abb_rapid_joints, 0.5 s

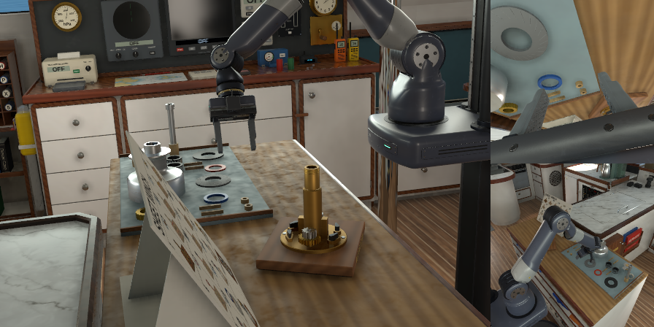R joints 5 49 82 39 56 64, 556 74 963, 4 52 -85, -100 7 0, 68. Torso joints 581. Base. Camera 784 1475 1368, -17 -94 -30, -98 19 -6
MoveAbsJ [5.1,49.0,82.2,39.2,56.4,64.3], vmax, fine, tool0;
g_MoveTo 68.2;
Set_torso [580.9];
Set_base [0.0,0.0,0.0];

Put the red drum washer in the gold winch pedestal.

MoveAbsJ [17.4,58.6,66.9,33.0,68.4,56.9], vmax, fine, tool0;
